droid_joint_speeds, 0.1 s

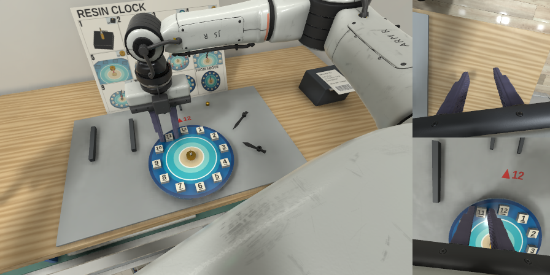R joints 92 32 -97 96 -89 84 79, 473 -131 52, 0 0 -100, -27 -96 0, 28. L joints 111 51 -110 89 -77 86 -142, 505 316 127, 1 0 -100, -5 100 0, 50. Torso joints 359. Base. Head -32 52. Camera 134 -40 471, 52 -33 -79, -53 -85 0

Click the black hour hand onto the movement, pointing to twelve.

[0.13, 0.38, 0.07, 0.41, 0.08, 0.13, -0.37, 0.78, 0.00, -0.01, 0.00, 0.00, 0.00, 0.01, 0.01, 0.61, -0.001, 0.000, 0.000, 0.00, 0.00, 0.00]
